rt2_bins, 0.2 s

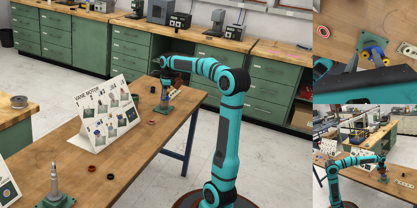R 469 -467 114, 0 1 -100, 32 -95 -1, 41. Camera 267 1308 924, 12 -89 -44, -98 -18 11

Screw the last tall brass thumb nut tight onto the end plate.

0 128 128 133 128 128 128 161
